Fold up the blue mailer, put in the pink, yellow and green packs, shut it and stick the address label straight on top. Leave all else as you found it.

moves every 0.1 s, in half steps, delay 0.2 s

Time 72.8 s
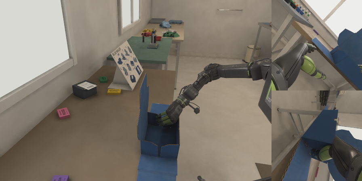C526 R530648461425563519480506402000t513535624i521548625m503546625r487547622l472549609e617606533 L548662379452509587588507548096t515512623i521394624m504394625r487393621l472398604e665654344

Rt502529487
hold
hold
hold
hold
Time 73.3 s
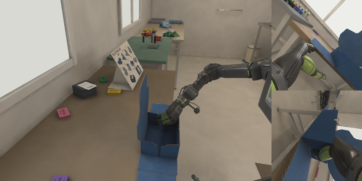C526 R530648461425563519480506402000t512535624i520548625m503546625r487547622l472549609e617606533 L544662380452509587588507548096t515512623i521394624m504394625r487393621l472397603e663654343

hold
hold
hold
hold
Rt501528488i498482491
hold
hold
hold
hold
hold
Ll500498499
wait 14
Rt501528488i498481490
hold
hold
hold
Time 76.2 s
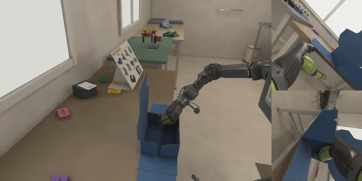C526 R530648461425563519480506402000t512535624i521548625m503546625r487547622l472549609e617606533 L544662380452509587588507548096t515512623i521394624m504394625r487393621l472396602e663654343

hold
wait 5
Le502506520
Le502510534
L500490498495500505500t500483502i500516502m500511500r500511500l500508504
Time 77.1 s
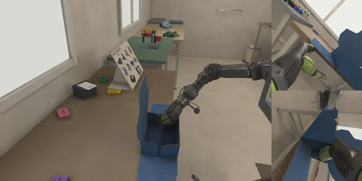C526 R530648461425563519480506402000t512535624i521548625m503546625r487547622l472549609e617606533 L544662380452509587588507548096t515512623i521394624m504394625r487393621l472396602e663655345

L503470493484502513500t500482502i500517502m500512500r500512500l500509505
L502450491471504518500t500484501i500515501m500512500r500512500
Rt500528488i497482491m502491494 L500438500461502520500t500488500i500511500m500512500r500512500l501507503e496484446
L498436511459500518500t500494500i500510500m500512500r500512500l501509503e490484449
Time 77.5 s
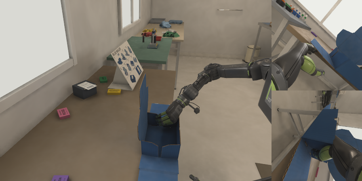C526 R530648461425563519480505402000t512535624i521547625m503546625r487547622l472549609e617606533 L545655379452518586587523544069t515494625i521412626m504407625r488407622l472404607e663655344

L499442518462500515500t500494500i500504500m500511500r500511500l500510502e490498492
L500448520463500511500i500504500m500505500r500505500
L499452525461500509500t500497500i500502500m501500500r500503500l500505500
L500450535453502511500t501488498i500507499m500502499l500502500
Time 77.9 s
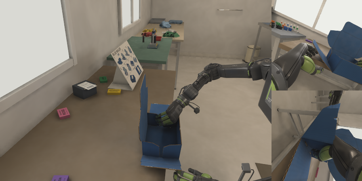C526 R530648461425563518481505402000t512535624i522547625m503546625r487547622l472549609e617606533 L544645381450534580584541536053t515487625i520419626m504419625r488419622l472415609e661654341

L500446545447506512500t501481497i500510499m500505499
L501450551447510508500t500503500i501499500m500501500
L502458555448516506500i501495501m500499501
L500466555454522503500i501492501
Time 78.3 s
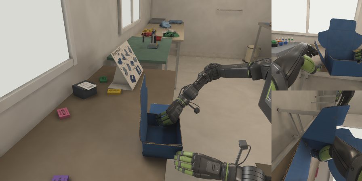C526 R530648461424563518481505402000t512535624i522547625m503546625r487547622l472549609e617606533 L545634390450557565582556514035t516474623i520426625m504422625r488420622l472417609e653658349

L496470552457528500500i501495500
L491476538460532495500
L489482527462536493500
L488488521462542493500
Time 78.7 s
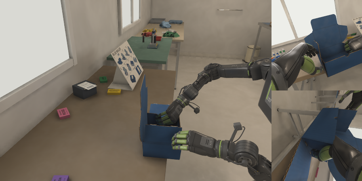C526 R530648461425563518481505402000t512534624i522547624m503546625r487547622l472549609e617606533 L544628401463579550580554474051t515486624i521419625m504420625r488420622l472417609e632655342

L486494521463546497500
L484500523462548501500
L482506526463548509500i501498500
L478512524463548519500e441460499
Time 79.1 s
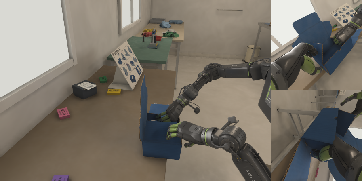C526 R530648461424563518481505402000t512534624i522547625m503546624r487547622l472549609e617606533 L542628404478590537569541440051t515486624i521420625m504420625r488420622l472417609e610642332

L473520521465548529500e456472504
L466526517470546536500e472480503
L460528514477544541500e484488501
L458524512485540541500e493494503
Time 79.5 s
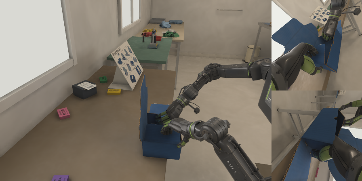C526 R530648461425563518481505402000t512534624i522547625m503546625r487547622l472549609e617606533 L536632408470593522535532412051t515486624i522419625m504420625r488420622l472417609e600636332

L463520509492534534500
L478510504497518519500i499501500
hold
L500500500500500502500i499502501
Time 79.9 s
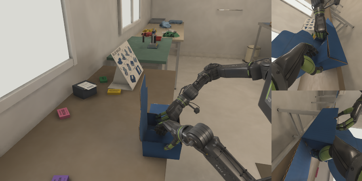C526 R530648461425563518481505402000t512534624i522547625m503546624r487547622l472549609e617606533 L528636410454585525505530405052t515486624i521418625m504420625r488420622l472417609e599634332

Li500503501
hold
Li500503500
hold
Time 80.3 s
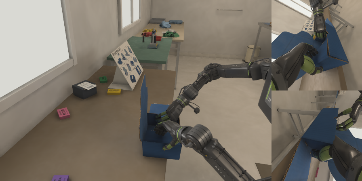C526 R530648461425563518481505402000t512534624i522547625m503546624r487547622l472549609e617606533 L528636410454585525505530405052t515486624i521419626m504420625r488420622l472417609e599635332

Li500503499
hold
hold
L494510503494504501500t500495500i501506500m500505500r500505500l500504500
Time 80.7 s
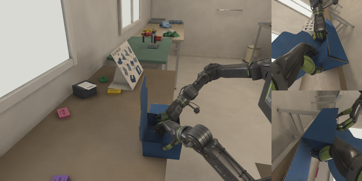C526 R530648461425563518481505402000t512534624i522547625m503546624r487547622l472549609e617606533 L528636410454585525505530405051t515486624i520421625m504420625r488420622l472417609e599635332

L489522506489508504500i501505500
L487526505487508507500t500495500i500505500m500505500r500505500l500504500
Rt502528488i497482491m502490495 L492524500487508505500t500501500i500499500m500505500r500505500l500504500
L493522497487508505500m500505500r500505500l500504500
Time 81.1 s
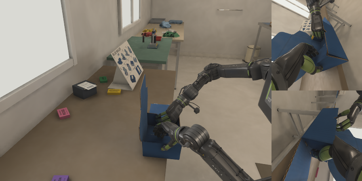C526 R530648461425563518481505402000t512534624i522547625m503546624r487547622l472549609e617606533 L526639411452585521500525403043t515483624i521424625m504425625r488424622l472421609e598634334

L493524495487508505500m500505500r500505500l500504500
L493524495487508505500t500494500i500503500m500501500l500505500
L493524493487508505500t500492499i500504499m500501499
L493522493487508507500
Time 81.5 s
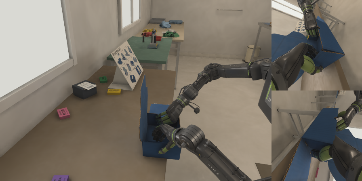C526 R530648461425563518481505402000t512534624i521546624m503546625r487547622l472549609e617606533 L525644410450585516493514401040t515481624i521424625m504428626r488431622l472428609e596633334

L491520496487508507500t500494500i500504500m500503500r500502500l500502500
L491512496489508504500t500497500m500503500
L493502495489508504500t500496500i500505500m500503500r500502500l500502500
L493498493487508505500t500494499i500506500m500504500r500503500l500503500
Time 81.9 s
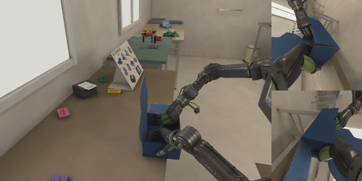C526 R530648461425563518481505402000t512534624i521546624m503546625r487547622l472549609e617606533 L523648410448585512486505401031t515475624i521427625m504430625r488432622l472430609e594632335

L491496494487508507500t501493498i500507499m500505499r500503500l500503500
L489496496t501493498i499507499m500505499r500503500l500503500
L491494498t500494499i499507499m500505499r500503500l500503500
L494492499t500494499i499508499m500505499
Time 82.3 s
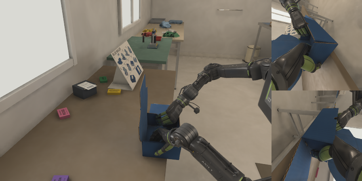C526 R530648461425563519480505402000t512534624i521546624m503546625r487547622l472549609e617606533 L521647409446584508481497402022t516469622i521430625m504433625r488436622l472433610e592630335

Lt500493498i500509498m500506499r500502500l501502500
Lt500490498i500510498m500507499r500502500l501502500
L499494496t500489497i500511498m500507498r500502500
Lt500487496r500502500l500502500
Lt501485495i499513497m500508497r500503499l500502500
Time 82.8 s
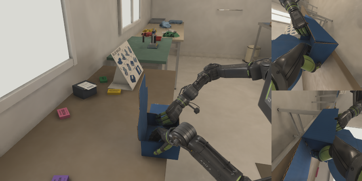C526 R530648461425563519480506402000t512534624i521546624m503546625r487547622l472549609e617606533 L521647409446584508481497402020t516468623i521431626m504435626r488438622l473437609e591629336

Lt501484495m501509497r500504499
Lt501483494i499514496
Lt501482494
L497494496t501481493i500514496m500509497
L497492496
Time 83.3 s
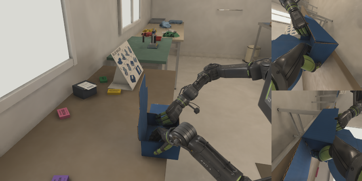C526 R530648461425563519480506402000t512534624i521546624m503546625r487547622l472549609e617606533 L521647409446584508481497402019t516468623i521432626m504435626r487439622l473439609e591629336

L497490496t501479492i500515495m500510496r501504499
L499490496
Lt501476491i499517495m500511496l500501500
L500492498
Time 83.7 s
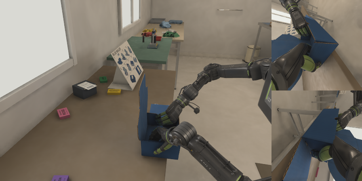C526 R530648461425563519480506402000t512534624i521546624m503546625r487547622l472549609e617606533 L521646409446584508481497402017t516467623i522434625m504436625r488440622l473439609e591629336

Lt501476490m500510497r500504498
Lt502476490i499514496m501510497r500504498l500502500
hold
Lt502477490m500508497l500503500
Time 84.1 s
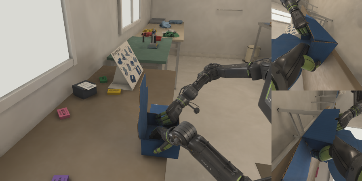C526 R530648461425563519480505402000t512534624i521546624m503545625r487547622l472549609e617606533 L520646408446584508482497402006t515462622i521441624m504441624r488442621l473440609e591629335

Lt502477490i499509497m500508497r500503499
R502510500502500502500t501528489i498484492m502491494 L503498504t502479491l500502500
R502510500502500498500t500525491i498485493m502492495 L501506504506502509500t502482493i500507498m501507498
R500508500501500496500t500523491i498486493 L501514504511504516500t502483493i500506498r500502500l500502499
Rt500522492i498487494m502493496 L502520502509506515500t502484494i500505499m500506498
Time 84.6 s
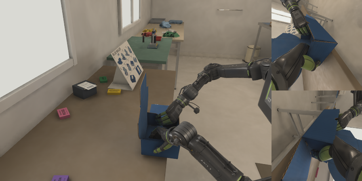C526 R530648461425564518481505402000t512533624i521546624m503545625r487547622l472549609e617605533 L520646408445583508481497402004t515462622i521443624m504443625r487442621l472443610e592629335

R500506502500500500500t500521493i498488495 L503524504506504511500t501485495i500504499
Rm502494496 L501528504503502506500t501486495m500505497r501503499l501501500
Rt499520493i498489495m500495497 L501532504t502486495i500503499
Rt500520493i498490495m499497498 L501534504t503486495i499506498m500504498r500501500
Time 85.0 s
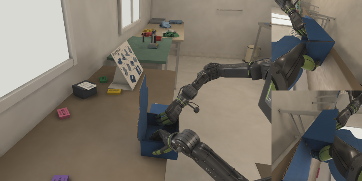C526 R530648461426565519480506402000t512532625i521545624m505545624r487547622l472549609e616605532 L520648408437576515479501402004t514463623i521443624m504443625r487443621l472443609e596632333

L501538504
L500538502t503486495
Ri497492497m500496498 L500536502500502500500r500502500
Lt504486495i500504498
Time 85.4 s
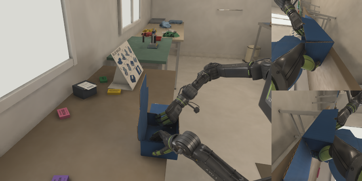C526 R530648461427565519480506402000t512532625i523544623m505545624r487547622l472549609e616605532 L520649408437577515479502402004t513463623i521444624m504444624r487443621l472444609e596632333

hold
Rt501519494i500489495
hold
R500504500t501514496i502491496m500496498 Lt504483494i500506498m501504498r501503499
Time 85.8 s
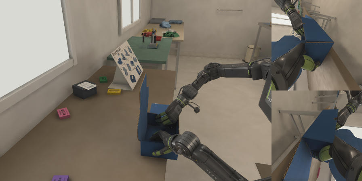C526 R530648461427566519480506402000t511533624i517546624m505546625r487547622l472549609e616605532 L520649408438577515479502402004t513464623i521444623m504444624r487444622l473444609e596633333

R500504500500500502500t500505499i502496499m500499500 L504534501495504497500t505476490i500510497m501506498r501504499l500501500
R502502500t500499500i500501500m500501500r500501500l500501500 L506534501490504492500t505475489i500510496m500507497
R506502499500502502500t500497500i498504501m500504500r500504500l500504500 L506534501493504493500t506474489i499511496m500508497l500502499
R510498498500504502500t500496499i499507501m500506500r500506500l499505500 L506532501495506497500r500504498
R514490497t502486499i499520501m500519501r500518500l500523501 L506530499498506498500
